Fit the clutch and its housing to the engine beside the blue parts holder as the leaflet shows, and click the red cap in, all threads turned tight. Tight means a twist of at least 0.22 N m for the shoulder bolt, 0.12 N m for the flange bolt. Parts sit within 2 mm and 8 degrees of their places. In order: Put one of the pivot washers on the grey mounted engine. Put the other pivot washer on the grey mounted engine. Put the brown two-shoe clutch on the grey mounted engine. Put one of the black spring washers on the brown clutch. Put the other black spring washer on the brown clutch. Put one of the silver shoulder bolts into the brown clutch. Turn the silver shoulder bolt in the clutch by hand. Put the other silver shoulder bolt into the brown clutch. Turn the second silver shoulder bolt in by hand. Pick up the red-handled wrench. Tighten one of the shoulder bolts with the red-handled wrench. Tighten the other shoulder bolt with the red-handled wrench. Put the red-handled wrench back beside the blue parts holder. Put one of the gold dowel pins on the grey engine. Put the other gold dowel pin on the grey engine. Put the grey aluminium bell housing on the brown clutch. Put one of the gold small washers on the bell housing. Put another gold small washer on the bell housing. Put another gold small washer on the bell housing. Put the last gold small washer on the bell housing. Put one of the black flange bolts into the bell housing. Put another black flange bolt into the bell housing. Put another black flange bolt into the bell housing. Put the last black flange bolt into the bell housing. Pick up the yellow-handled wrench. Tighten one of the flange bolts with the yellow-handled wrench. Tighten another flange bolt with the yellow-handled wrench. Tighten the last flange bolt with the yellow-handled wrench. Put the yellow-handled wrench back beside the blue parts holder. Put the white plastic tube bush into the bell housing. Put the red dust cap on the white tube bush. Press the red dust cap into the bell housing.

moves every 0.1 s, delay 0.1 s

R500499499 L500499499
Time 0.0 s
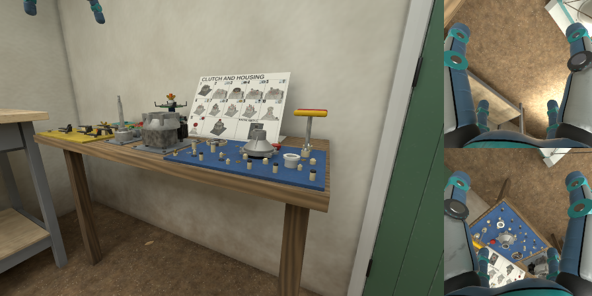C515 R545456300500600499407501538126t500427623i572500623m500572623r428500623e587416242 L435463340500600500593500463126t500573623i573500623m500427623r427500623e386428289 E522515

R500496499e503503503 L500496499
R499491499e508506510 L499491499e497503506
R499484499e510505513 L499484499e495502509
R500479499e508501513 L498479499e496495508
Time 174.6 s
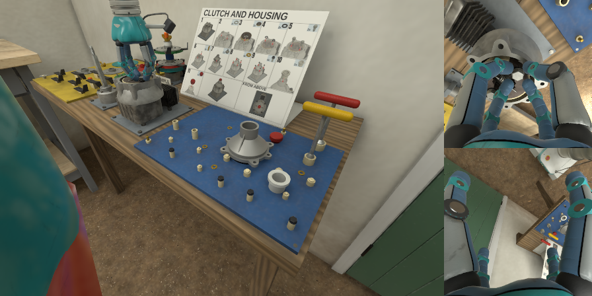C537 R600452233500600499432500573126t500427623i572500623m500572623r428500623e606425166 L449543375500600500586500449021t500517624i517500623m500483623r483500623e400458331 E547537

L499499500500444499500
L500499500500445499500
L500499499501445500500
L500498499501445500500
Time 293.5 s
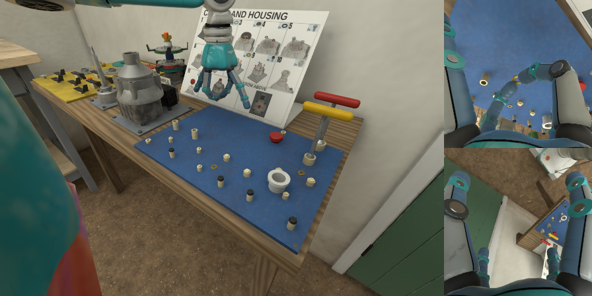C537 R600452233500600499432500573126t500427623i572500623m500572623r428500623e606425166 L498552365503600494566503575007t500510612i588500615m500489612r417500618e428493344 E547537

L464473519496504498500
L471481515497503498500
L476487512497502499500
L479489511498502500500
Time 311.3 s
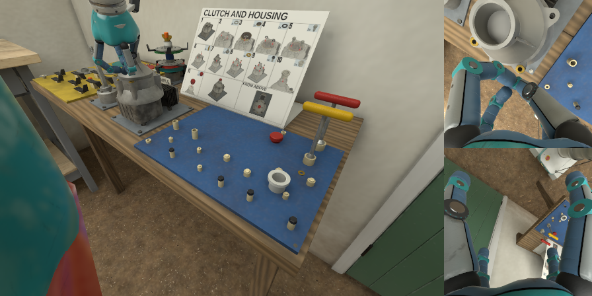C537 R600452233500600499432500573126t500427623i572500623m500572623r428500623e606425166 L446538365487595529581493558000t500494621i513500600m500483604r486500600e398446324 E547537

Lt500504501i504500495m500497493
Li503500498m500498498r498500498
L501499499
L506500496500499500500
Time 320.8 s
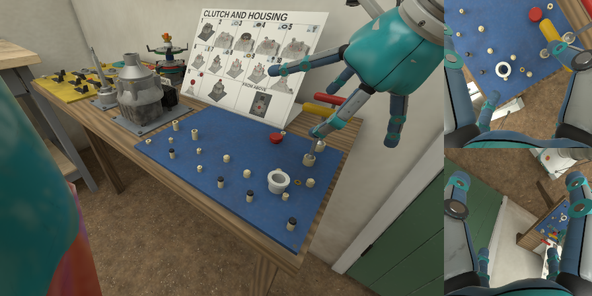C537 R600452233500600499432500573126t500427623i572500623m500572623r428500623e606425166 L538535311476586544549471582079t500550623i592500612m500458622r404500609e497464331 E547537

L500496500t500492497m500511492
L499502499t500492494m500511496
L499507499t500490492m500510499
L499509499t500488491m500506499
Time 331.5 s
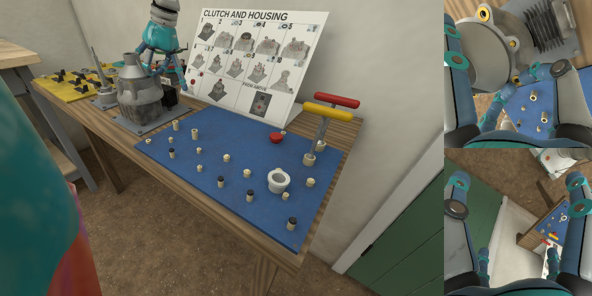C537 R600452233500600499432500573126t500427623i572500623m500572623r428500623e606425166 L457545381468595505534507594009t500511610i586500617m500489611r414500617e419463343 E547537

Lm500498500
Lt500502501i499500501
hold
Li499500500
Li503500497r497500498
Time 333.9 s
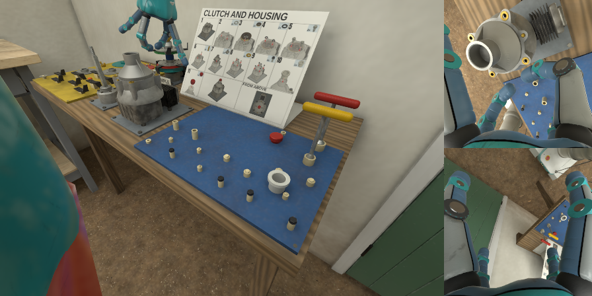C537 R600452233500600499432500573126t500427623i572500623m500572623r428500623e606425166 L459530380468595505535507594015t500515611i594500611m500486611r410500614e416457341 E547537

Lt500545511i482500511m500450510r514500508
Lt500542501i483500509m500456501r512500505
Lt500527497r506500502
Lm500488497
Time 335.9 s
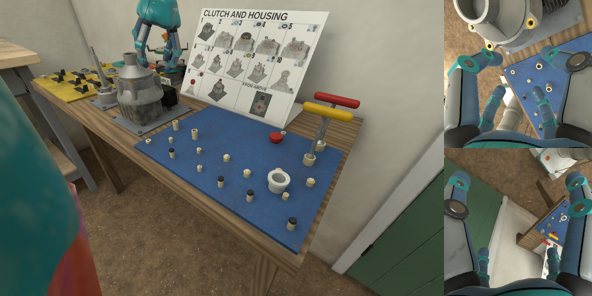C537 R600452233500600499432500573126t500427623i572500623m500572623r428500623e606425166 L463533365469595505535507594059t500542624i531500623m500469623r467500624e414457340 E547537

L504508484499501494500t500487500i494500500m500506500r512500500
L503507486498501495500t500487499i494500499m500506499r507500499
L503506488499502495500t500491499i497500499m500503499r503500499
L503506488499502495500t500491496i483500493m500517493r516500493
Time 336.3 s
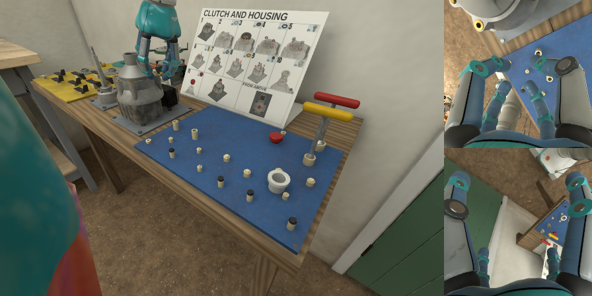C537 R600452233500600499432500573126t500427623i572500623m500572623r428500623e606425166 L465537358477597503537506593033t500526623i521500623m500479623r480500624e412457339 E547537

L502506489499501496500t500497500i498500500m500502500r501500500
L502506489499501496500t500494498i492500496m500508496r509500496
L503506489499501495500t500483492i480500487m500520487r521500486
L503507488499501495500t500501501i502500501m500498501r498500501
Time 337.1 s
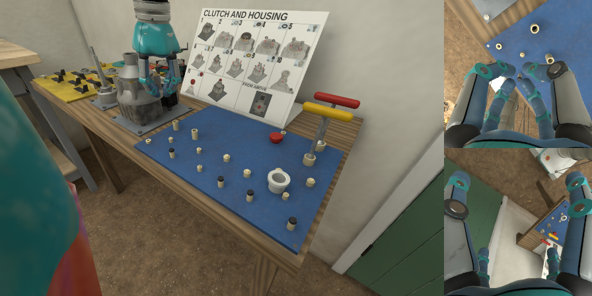C537 R600452233500600499432500573126t500427623i572500623m500572623r428500623e606425166 L469544348492600501541502591019t500517623i515500622m500485622r485500622e408458337 E547537

L505513479499502494500e500501500
L506513480500501497500e505503504
L506512481
L505512483
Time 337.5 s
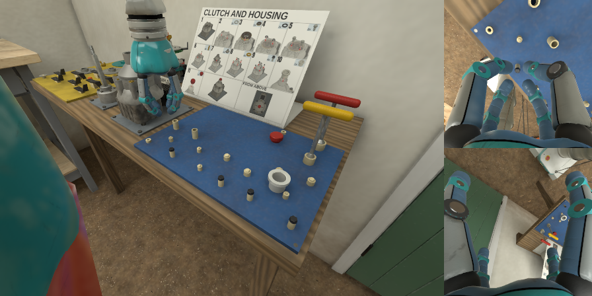C537 R600452233500600499432500573126t500427623i572500623m500572623r428500623e606425166 L471550339500600500544500590022t500518623i518500623m500483623r483500623e409458337 E547537

L504511486
L503510488
L502508490
L501506492
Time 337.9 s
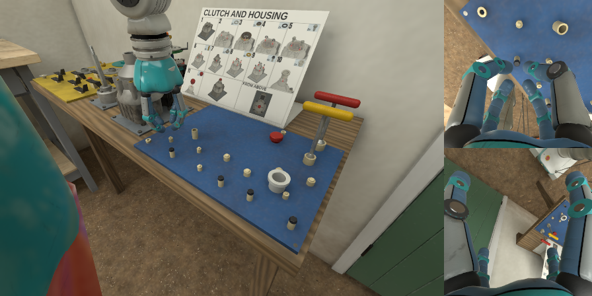C537 R600452233500600499432500573126t500427623i572500623m500572623r428500623e606425166 L473555333500600500544500590022t500518623i518500623m500483623r483500623e412462340 E547537

L501504495
L500503497
hold
L500500500
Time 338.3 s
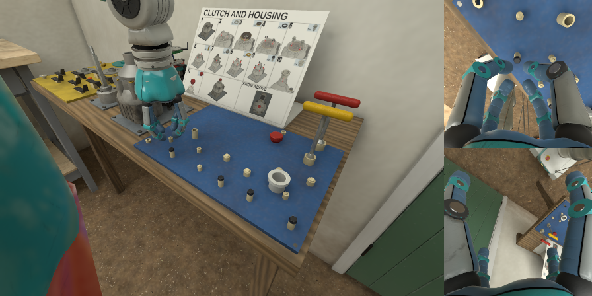C537 R600452233500600499432500573126t500427623i572500623m500572623r428500623e606425166 L474558330500600500544500590022t500518623i518500623m500483623r483500623e413464341 E547537

hold
hold
L499499499
hold
L499500499
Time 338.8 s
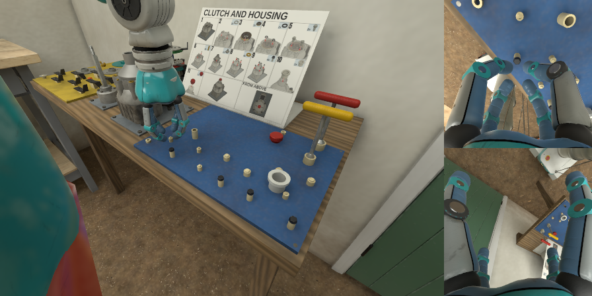C537 R600452233500600499432500573126t500427623i572500623m500572623r428500623e606425166 L474558330500600500544500590022t500518623i518500623m500483623r483500623e414464341 E547537

L499505500
L499511500
L499517499
L499520499
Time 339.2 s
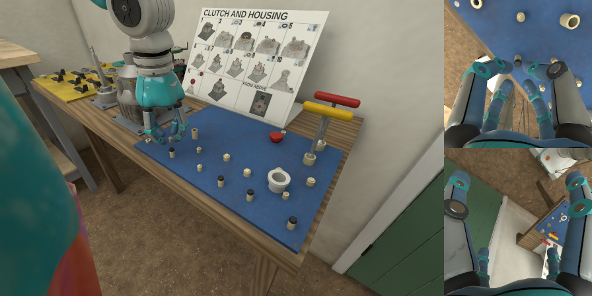C537 R600452233500600499432500573126t500427623i572500623m500572623r428500623e606425166 L473561330500600500543500590022t500518623i518500623m500483623r483500623e414466341 E547537

L500516500500501499500
L500509500
L499504500500500500500
hold
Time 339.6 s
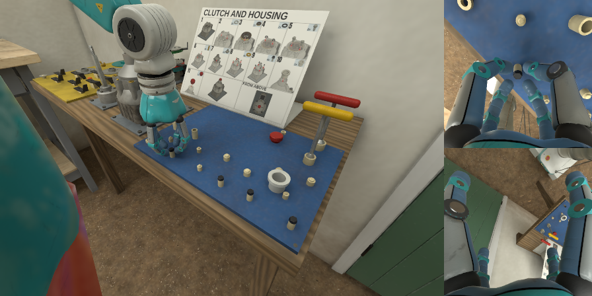C537 R600452233500600499432500573126t500427623i572500623m500572623r428500623e606425166 L473568330500600500544500590022t500518623i518500623m500483623r483500623e416470342 E547537

L500499499
hold
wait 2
Lt500494500i495500500m500505500r504500500
hold
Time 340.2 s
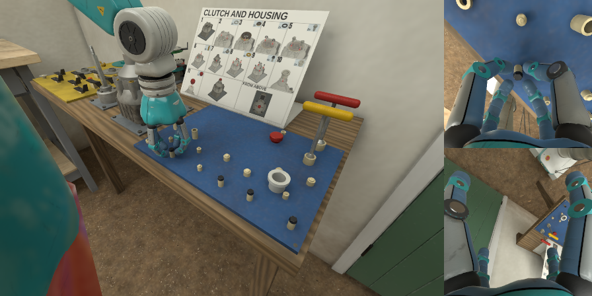C537 R600452233500600499432500573126t500427623i572500623m500572623r428500623e606425166 L473568330500600500544500590021t500517623i517500623m500483623r483500623e416471343 E547537

Lt500494500i495500500m500505500r504500500
Lt500494500i495500500m500506500r505500500
Lt500494500i495500500m500506500
Lt500499499i494500499m500506499r505500500
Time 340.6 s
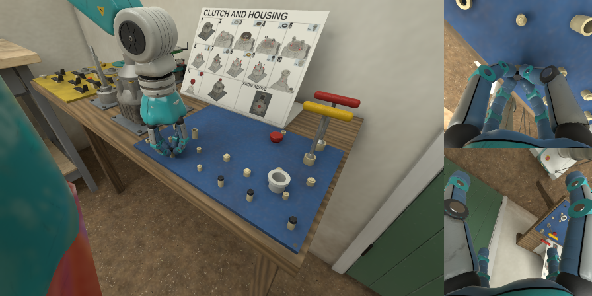C537 R600452233500600499432500573126t500427623i572500623m500572623r428500623e606425166 L474568330500600500544500590009t500510624i512500624m500488624r488500623e416471343 E547537

Li499500499m500501499r505500500
Lt500495498i496500498m500505498r503500499
Lt500491496i491500495m500510495r507500495
Lt500492497i492500496m500509496r505500496
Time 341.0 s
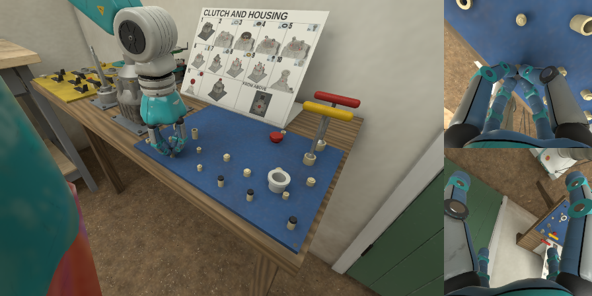C537 R600452233500600499432500573126t500427623i572500623m500572623r428500623e606425166 L474568330500600500544500590007t500510624i511500624m500489624r490500624e416470343 E547537

Li492500496r505500497
hold
Lt500494497i493500497
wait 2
L499495499t500493497i491500496m500510495r507500497
L499492499t500492496i491500495r507500496
L500490499i490500495m500511495r508500496
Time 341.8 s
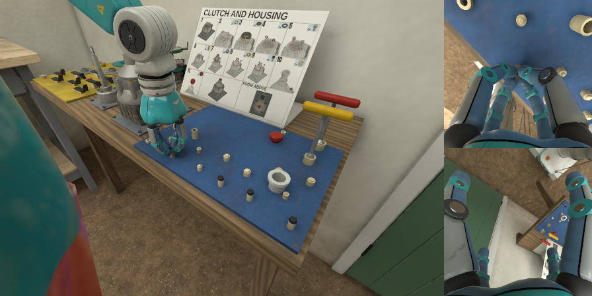C537 R600452233500600499432500573126t500427623i572500623m500572623r428500623e606425166 L473568330500600500544500590006t500509624i510500624m500490624r490500623e416470342 E547537

L499489500
L495486505500501500500i491500495
L489482512m500511494
L481476520500502500500
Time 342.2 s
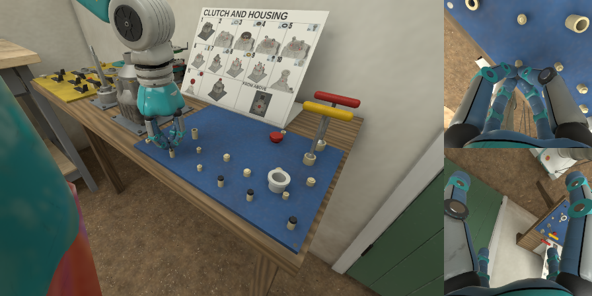C537 R600452233500600499432500573126t500427623i572500623m500572623r428500623e606425166 L473563331500600500544500590006t500509624i510500623m500490624r490500623e414467341 E547537

L475470527500504500500
L472467531500504500500
L472468530500504500500
L476474524
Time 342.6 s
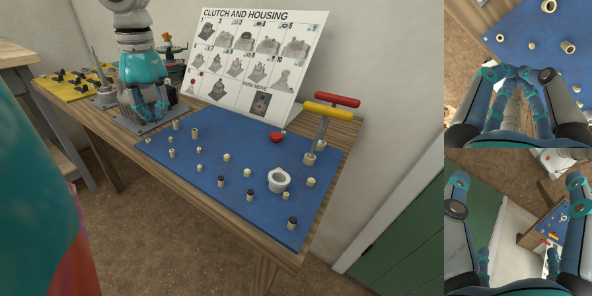C537 R600452233500600499432500573126t500427623i572500623m500572623r428500623e606425166 L463552342500600500548500588006t500509624i510500623m500490624r490500623e403457333 E547537

L482479519500502500500
L485482517500502501500
L484482517500502501500
L483481518500502500500
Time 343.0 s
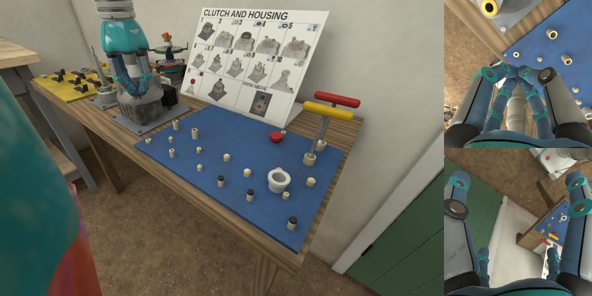C537 R600452233500600499432500573126t500427623i572500623m500572623r428500623e606425166 L455542351500600499551500586006t500509624i510500623m500490624r490500623e397451326 E547537

L483480518500503500500
L484482516
L484483516500502500500
L481480521500502500500
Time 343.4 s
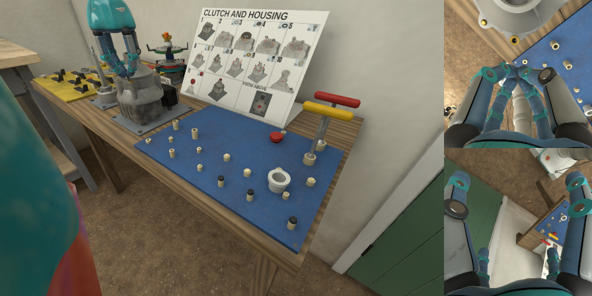C537 R600452233500600499432500573126t500427623i572500623m500572623r428500623e606425166 L448535359500600499554500584006t500509624i510500623m500490624r490500623e394448322 E547537

L475478527500503501500
L472482530500503501500
L472489530501503500500
L477503524501503500500
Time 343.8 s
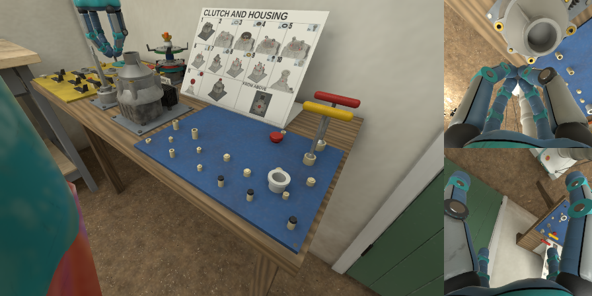C537 R600452233500600499432500573126t500427623i572500623m500572623r428500623e606425166 L438527370500600499558501582006t500509624i510500623m500490624r490500623e392447320 E547537

L484515516500503500500
L492519509
L497515504500501500500
L499509500
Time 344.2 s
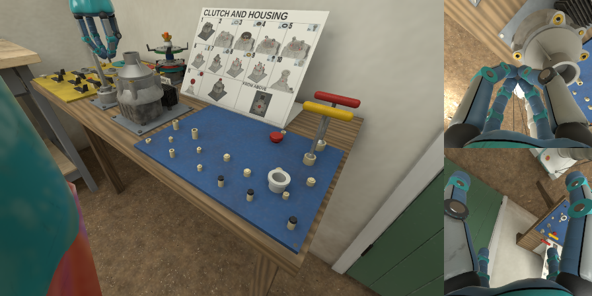C537 R600452233500600499432500573126t500427623i572500623m500572623r428500623e606425166 L431532378500600499561500579006t500509624i510500623m500490624r490500623e394448322 E547537

L499504499
L499501499
L500500500
hold
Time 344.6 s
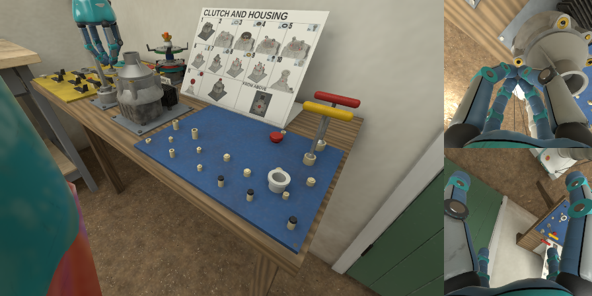C537 R600452233500600499432500573126t500427623i572500623m500572623r428500623e606425166 L431535378500600500561500579006t500509624i510500623m500490624r490500623e394449323 E547537

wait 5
L499498500
Li491501495r508501495
L500498499i491501496r508501496
hold
L500501500
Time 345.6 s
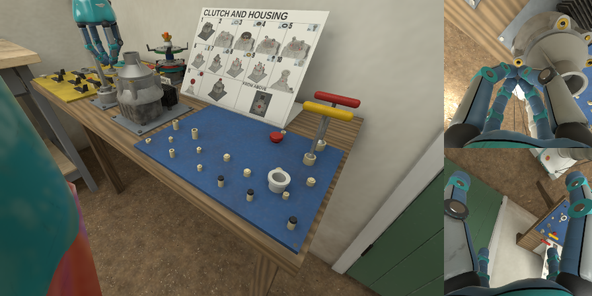C537 R600452233500600499432500573126t500427623i572500623m500572623r428500623e606425166 L431535378500600500561500579006t500509624i510500623m500490624r490500623e394449323 E547537

L500505500
L500508500
L500509500i491501495r508501496
L500507500
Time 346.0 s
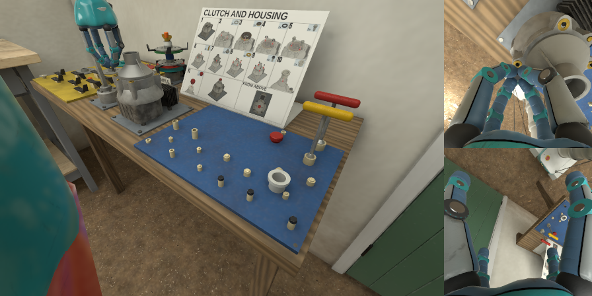C537 R600452233500600499432500573126t500427623i572500623m500572623r428500623e606425166 L431537378500600500561500579006t500509624i510500624m500490624r490500623e395450324 E547537

L499505499
L499503499
hold
Li491501495r508501495
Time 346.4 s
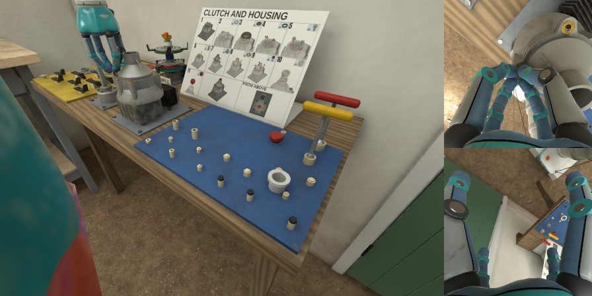C537 R600452233500600499432500573126t500427623i572500623m500572623r428500623e606425166 L431540378500600500561500579006t500509624i510500624m500490624r490500623e395450325 E547537

Li491501495r508501495
Li491501496r508501496
Li491501495r508501496
L500500500i491501495r508501496
L500501500i491501495r508501496
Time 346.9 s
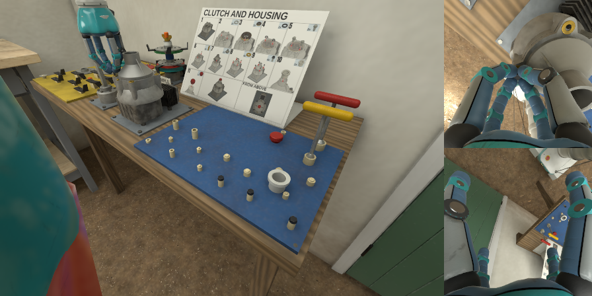C537 R600452233500600499432500573126t500427623i572500623m500572623r428500623e606425166 L431540378500600500561500579006t500509624i510500623m500490624r490500622e395450325 E547537

Li491501495r508501496
L499500499i491501495r508501496
Li491501495r508501496
Li491501496r508501496
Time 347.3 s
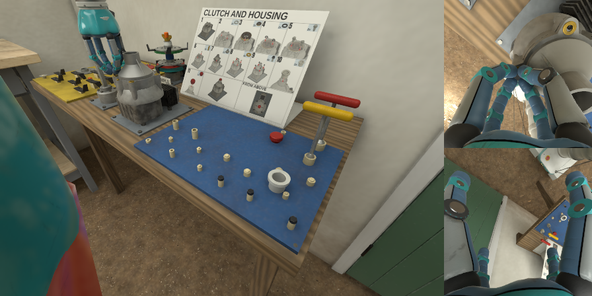C537 R600452233500600499432500573126t500427623i572500623m500572623r428500623e606425166 L431540378500600500561500579006t500509624i510500623m500490624r490500622e396451325 E547537

Li491501496r508501496
Li491501496r508501496
Lt500496498i495501497m500506497r504501498
Lt500499500i500500499m500501500r500500501
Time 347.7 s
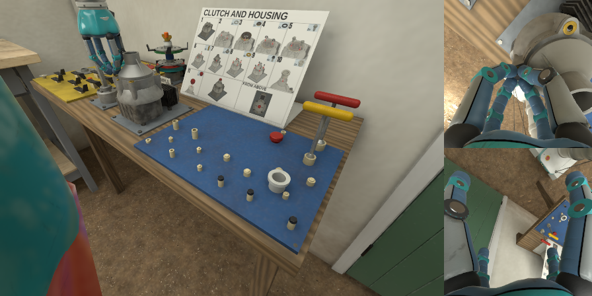C537 R600452233500600499432500573126t500427623i572500623m500572623r428500623e606425166 L431540378500600500561500579006t500509624i510500624m500490624r490500622e396451325 E547537

Lt500502500i501500500m500499500r498500500
L500499500t500503500i503500500m500498500r497500500
Lt500505500i504500500m500497499r496500499
Lm500497499
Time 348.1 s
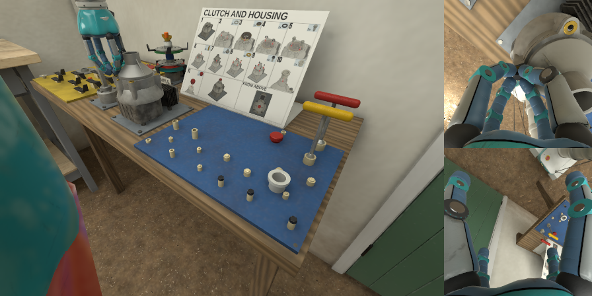C537 R600452233500600499432500573126t500427623i572500623m500572623r428500623e606425166 L431540378500600500561500579010t500510623i513500624m500487625r488500623e396451325 E547537

Lt500505501i502500500r499500500
L501499500501501500500t500505501m500498500
Lt500505501
L501499500500500500500t500506502
